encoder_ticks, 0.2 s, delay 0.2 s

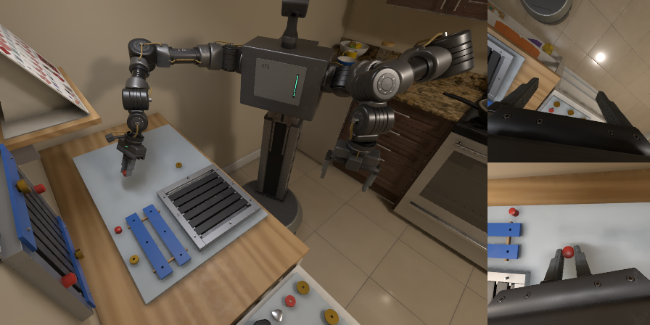R joints 102 47 -120 90 -50 -16 -38, 660 -417 946, 49 -10 -87, -19 -98 0, 21. L joints 133 38 -131 102 -72 30 146, 517 345 1119, 0 0 -100, 0 100 0, 110. Torso joints 754. Base. Camera 1106 262 1621, -69 -28 -66, -41 91 4
3206,2583,678,3072,1476,1863,1616,21,3566,2479,561,3206,1223,2390,3714,110,754,0,0,2048

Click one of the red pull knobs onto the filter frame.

3225,2579,675,3278,1479,1799,1626,11,3567,2478,561,3205,1223,2391,3713,110,753,0,0,2048
